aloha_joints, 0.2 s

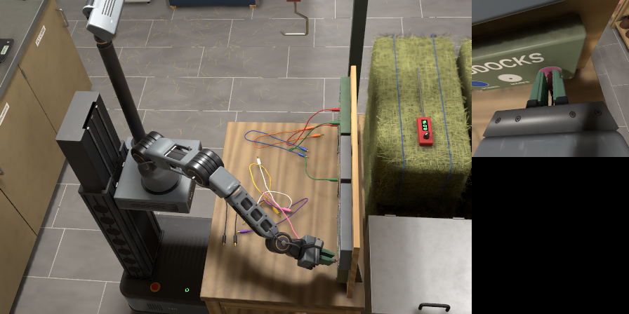R joints 32 59 69 -82 -29 -116, 710 -296 106, 87 2 -49, 2 -100 -1, 12. Torso joints 524. Base. Camera 699 -1162 1812, -17 59 -79, 98 14 -10
[0.553, 1.029, 1.212, -1.438, -0.502, -2.028, 0.13, 0.524, 0.000, 0.000, 0.000]

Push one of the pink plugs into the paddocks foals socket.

[0.539, 1.075, 1.127, -1.476, -0.490, -1.971, 0.07, 0.524, 0.000, 0.000, -0.001]
